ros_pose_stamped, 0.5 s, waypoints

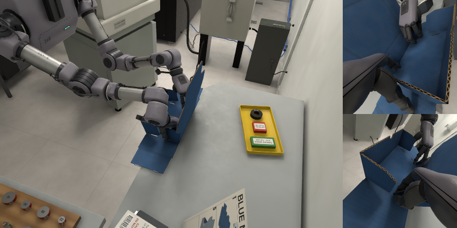R 663 -102 822, 11 -13 -99, -1 99 -14, 13, tips 16 41 123, 21 53 125, 5 84 126, -14 81 122, -32 66 111. L 631 118 826, 8 -5 -100, -80 59 -9, 96, tips 15 12 123, 26 -102 126, 5 -105 126, -11 -40 66, -27 -38 60. Base. Camera 982 -754 1695, -29 64 -71, 91 42 1
right_pose: {position: {x: 0.6632, y: -0.1015, z: 0.8223}, orientation: {x: -0.009, y: 0.996, z: -0.068, w: 0.052}}
right_gripper: {position: 0.0130}
right_thumb: {thumb_x: 0.0163, thumb_y: 0.0408, thumb_z: 0.1227}
right_index: {index_x: 0.0209, index_y: 0.0531, index_z: 0.1252}
right_middle: {middle_x: 0.0050, middle_y: 0.0845, middle_z: 0.1260}
right_ring: {ring_x: -0.0138, ring_y: 0.0808, ring_z: 0.1223}
right_little: {little_x: -0.0319, little_y: 0.0656, little_z: 0.1110}
left_pose: {position: {x: 0.6314, y: 0.1182, z: 0.8257}, orientation: {x: -0.452, y: 0.891, z: -0.041, w: 0.021}}
left_gripper: {position: 0.0960}
left_thumb: {thumb_x: 0.0152, thumb_y: 0.0124, thumb_z: 0.1229}
left_index: {index_x: 0.0255, index_y: -0.1018, index_z: 0.1256}
left_middle: {middle_x: 0.0050, middle_y: -0.1052, middle_z: 0.1256}
left_ring: {ring_x: -0.0113, ring_y: -0.0398, ring_z: 0.0663}
left_little: {little_x: -0.0270, little_y: -0.0377, little_z: 0.0599}
base: {forward: 0.0000, left: 0.0000, turn_left: 0.000}

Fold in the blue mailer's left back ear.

right_pose: {position: {x: 0.6579, y: -0.1006, z: 0.8118}, orientation: {x: -0.012, y: 0.996, z: -0.076, w: 0.044}}
right_gripper: {position: 0.0004}
right_thumb: {thumb_x: 0.0198, thumb_y: 0.0626, thumb_z: 0.1123}
right_index: {index_x: 0.0199, index_y: 0.0354, index_z: 0.1170}
right_middle: {middle_x: 0.0050, middle_y: 0.0936, middle_z: 0.1291}
right_ring: {ring_x: -0.0133, ring_y: 0.0809, ring_z: 0.1222}
right_little: {little_x: -0.0323, little_y: 0.0660, little_z: 0.1108}
left_pose: {position: {x: 0.6202, y: 0.1308, z: 0.8257}, orientation: {x: -0.437, y: 0.898, z: -0.041, w: 0.021}}
left_gripper: {position: 0.0957}
left_thumb: {thumb_x: 0.0153, thumb_y: 0.0126, thumb_z: 0.1231}
left_index: {index_x: 0.0258, index_y: -0.1058, index_z: 0.1240}
left_middle: {middle_x: 0.0050, middle_y: -0.1067, middle_z: 0.1253}
left_ring: {ring_x: -0.0111, ring_y: -0.0391, ring_z: 0.0666}
left_little: {little_x: -0.0270, little_y: -0.0375, little_z: 0.0600}
base: {forward: -0.0001, left: -0.0001, turn_left: 0.000}
